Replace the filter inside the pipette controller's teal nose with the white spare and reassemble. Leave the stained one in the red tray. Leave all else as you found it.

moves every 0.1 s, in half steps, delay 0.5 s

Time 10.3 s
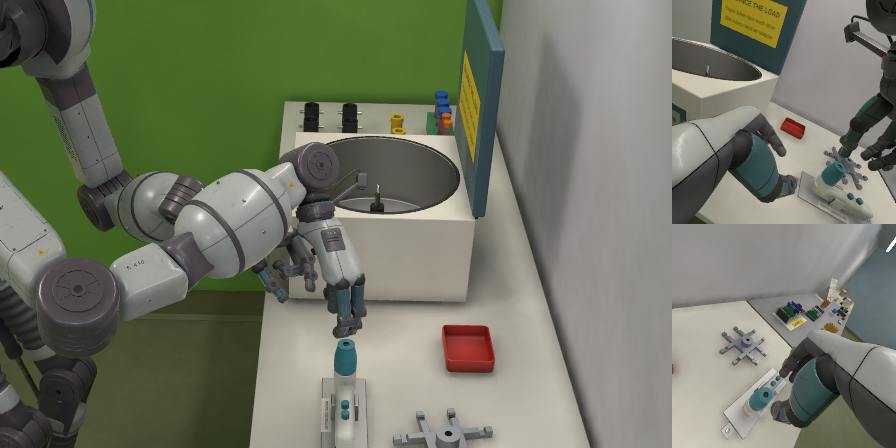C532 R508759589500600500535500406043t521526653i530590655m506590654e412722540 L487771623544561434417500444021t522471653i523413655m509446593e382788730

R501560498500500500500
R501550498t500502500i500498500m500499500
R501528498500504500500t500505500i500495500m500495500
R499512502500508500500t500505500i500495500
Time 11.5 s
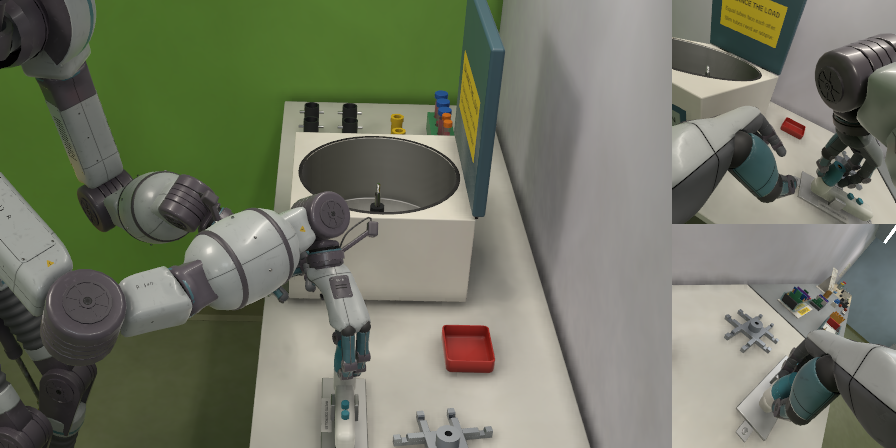C532 R511783590500600500528500404034t521529653i530584655m506584655e412732547 L487771623544561434417500444021t522471653i523413655m509446593e382789730

R500498500501386498500t501524493i499483495m501492497e431454399
R498498499503380499500t501528491i499482494m501491497
R500498500503382499500t501531489i499480493m501490496e433450414
R499498502503388499500t502533489i499479493
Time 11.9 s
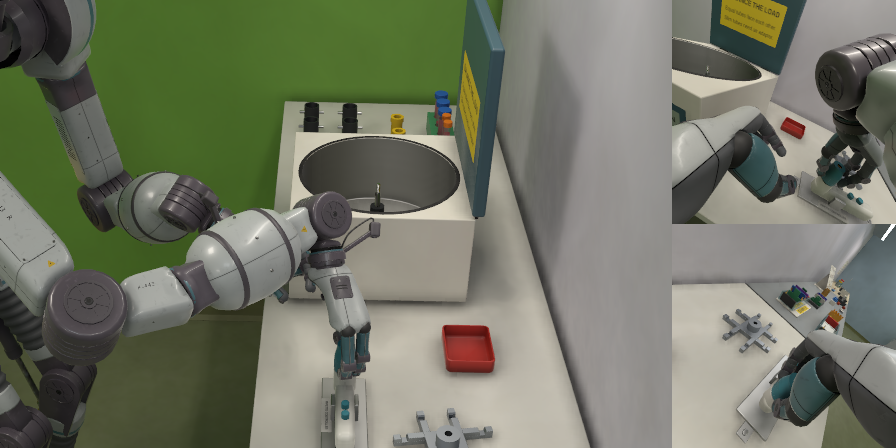C532 R511783590500600500529500404031t521531653i530582654m506582654e412732547 L488771623544561434417500444021t522471653i523413655m509446593e382789730

R498496499503396499500
R500498500504404500500e482432455
R500498500504412500500e507402463
R500496500504424500500e522396478
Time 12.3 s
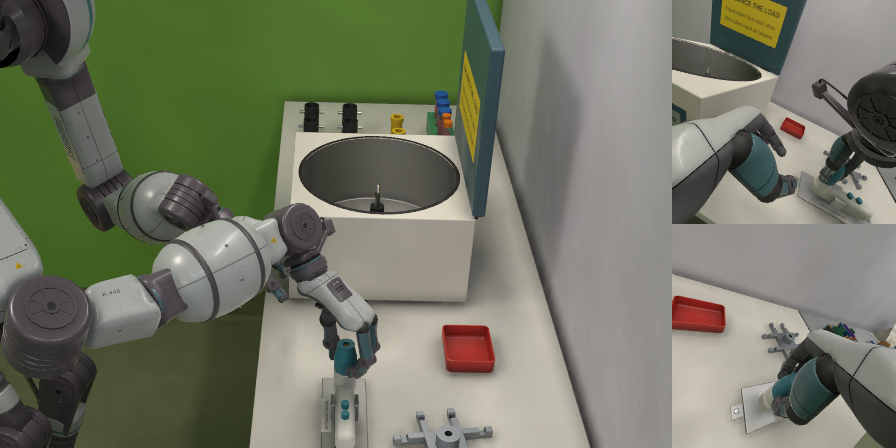C532 R511783591499600499584500445029t522532653i530581654m505582654e401724530 L487771623544561434417500444021t522471653i523413655m509446593e382788730

R503496499504434500500e524422492
R503496499504440500500e523454503
R503496499503440499500
R503496499502438501500
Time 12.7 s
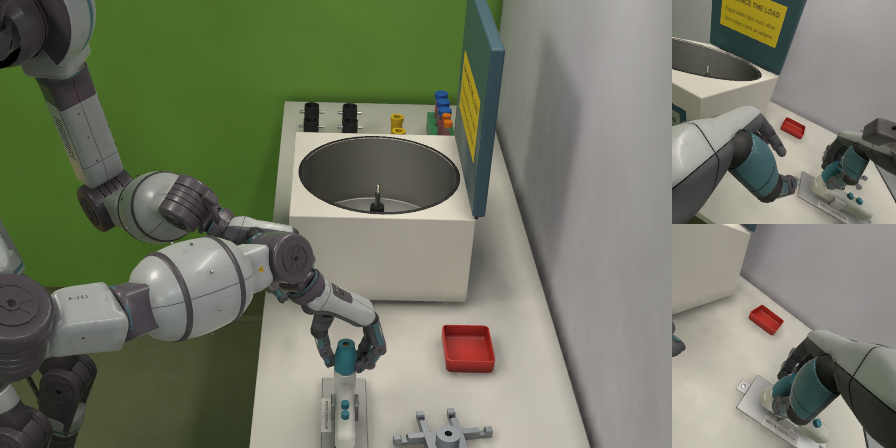C532 R510783591499600498597501523028t521532653i531581654m505582654e394708517 L487771623544561434417500444021t522471653i523413655m509446593e382789730

R503496499502436501500
R502496501502436501500
R502496501502430501500e540522540
R502496501500416500500
